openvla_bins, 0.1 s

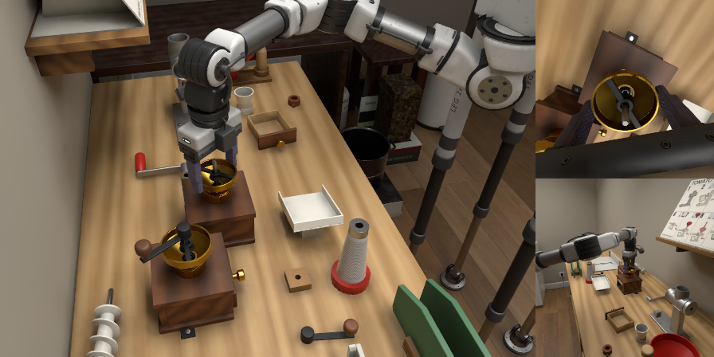R -99 -10 890, 0 76 66, 62 -51 59, 81. Camera 714, 0 -75 -66

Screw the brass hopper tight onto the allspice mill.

128 128 128 128 163 158 164
